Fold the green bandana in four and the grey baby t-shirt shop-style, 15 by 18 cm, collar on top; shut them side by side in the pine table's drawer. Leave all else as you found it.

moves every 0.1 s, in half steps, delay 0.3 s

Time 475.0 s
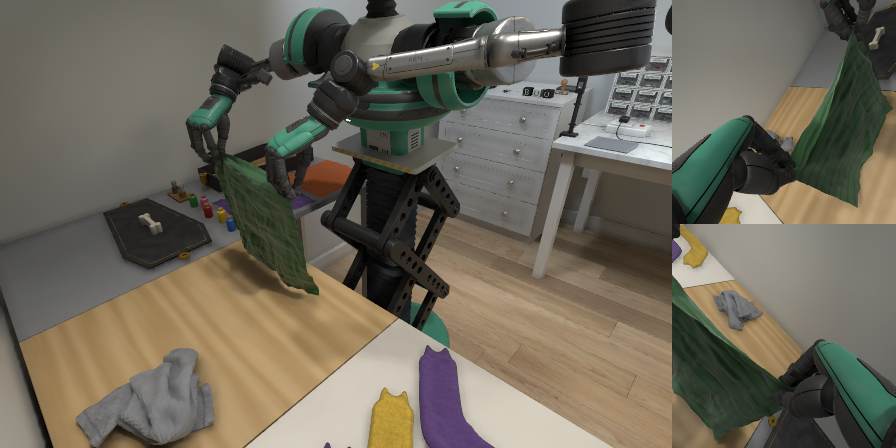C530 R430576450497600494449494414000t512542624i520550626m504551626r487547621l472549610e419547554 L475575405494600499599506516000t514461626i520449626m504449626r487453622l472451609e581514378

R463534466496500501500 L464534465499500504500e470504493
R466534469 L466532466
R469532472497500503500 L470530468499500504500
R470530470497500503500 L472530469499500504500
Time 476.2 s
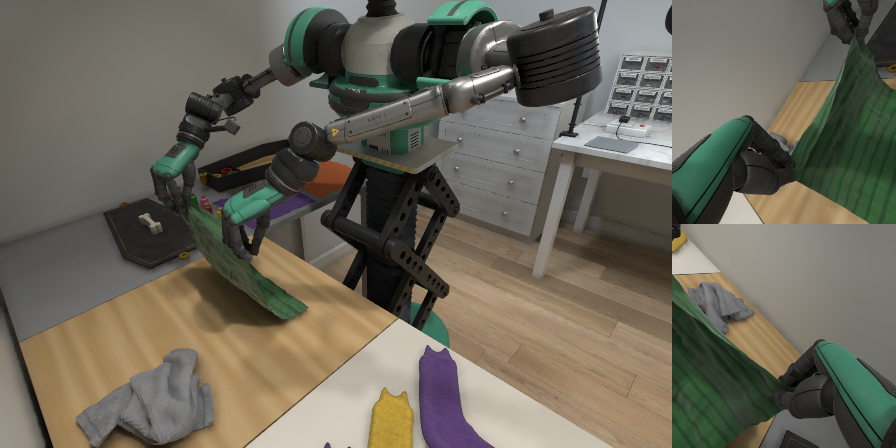C530 R411595432494599490449488415000t512542624i520550625m504551626r487547621l472549610e420559544 L456594387488599499598512516000t514461626i520449626m504449626r487453622l472451609e565520374

R467526470496500504500 L470528468497500506500
R467526470496500504500 L469526466
R467524470496500504500 L469524466500500506500
R466524469494500503500 L469524466500500506500
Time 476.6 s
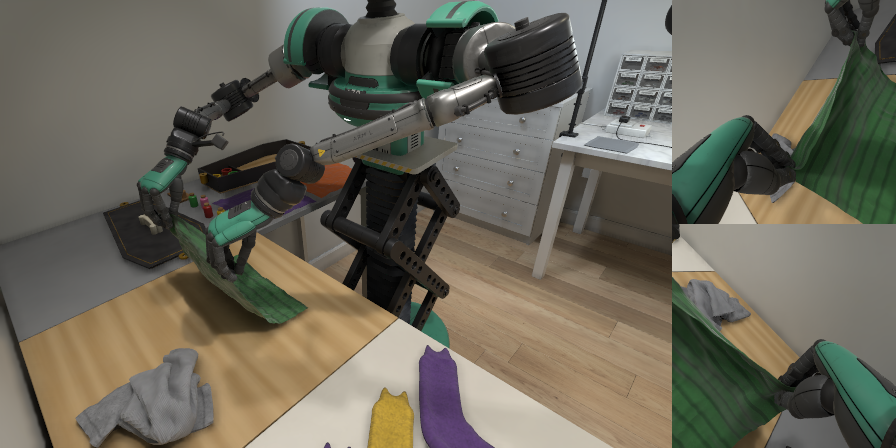C530 R405601426493599487450486415000t512542624i520550625m504551626r487547621l472549610e419562539 L450600381485599498598515516000t514461626i520449626m504449626r487453622l472451609e559522374

R466522469494500503500 L469522466499500507500
R469520472 L473520468
R473518476497502503500 L477516472499498504500
R480514480497502503500 L482512479
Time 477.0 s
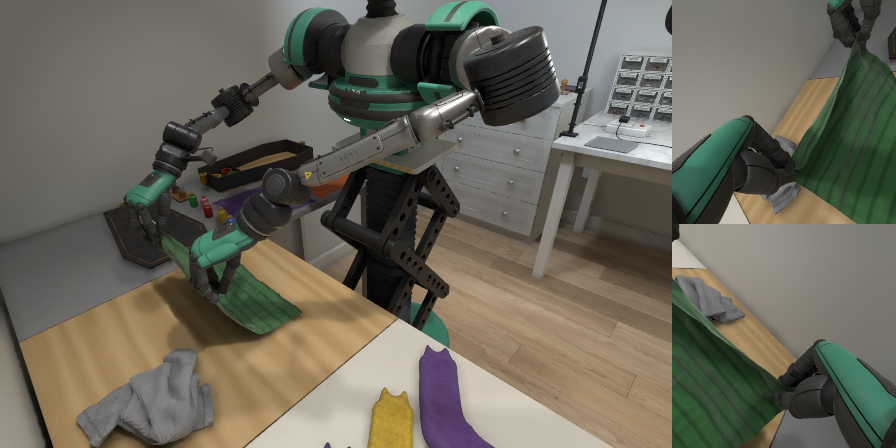C530 R398606420492598485450482415000t512542624i520550625m504551626r487547621l472549610e420565534 L443605375483598498597518516000t514461626i520449626m504449626r487453622l472451609e553525374

R486508486497500503500 L486508483499500504500
R491502494
L499502496499500501500
hold
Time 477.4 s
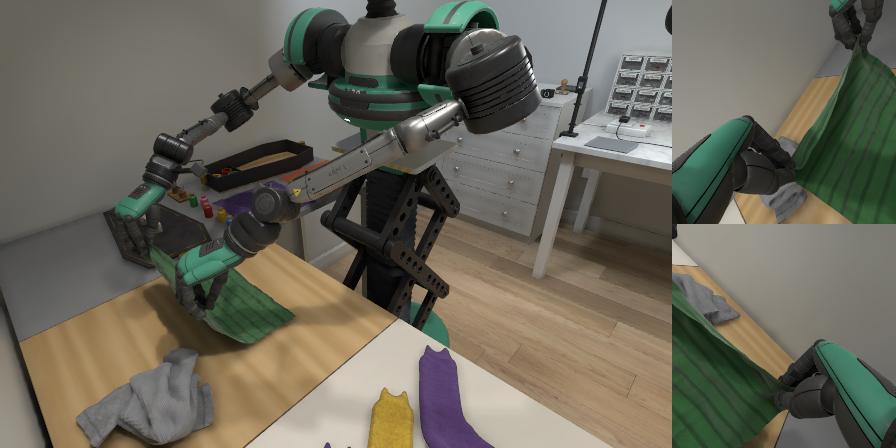C530 R394610415490598483449480416000t512542624i520550625m504551626r487547621l472549610e421567529 L438608370480598498597520516000t514461626i520449626m504449626r487453622l472451609e548528375

hold
hold
L501498499
hold
R503500503 L504498501
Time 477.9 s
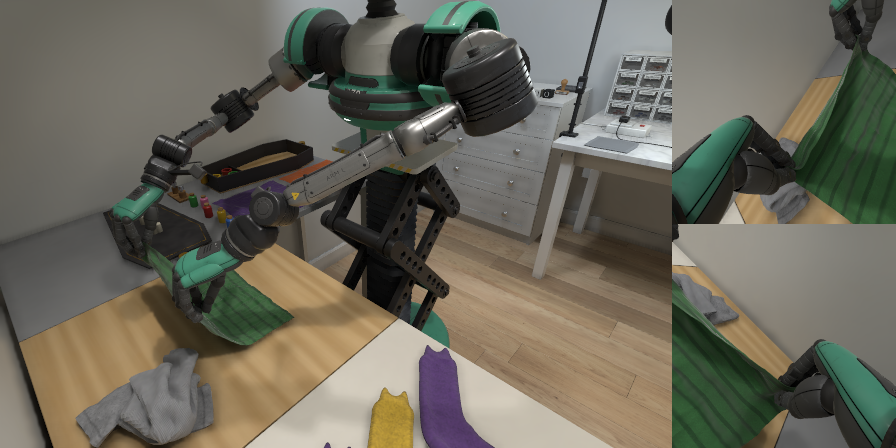C530 R393610414490598482450479416000t512542624i520550625m504551626r487547621l472549610e421567528 L438609370479598497597521516000t514461626i520449626m504449626r487453622l472451609e547529375

R507500507499502501500 L509500506
R511500514 L516502513
R517502520499504501500 L523502520500500503500
R523506525497504500500 L527504524
R527508527496504501500 L530508527499500504500
R528510528497504503500 L531510528
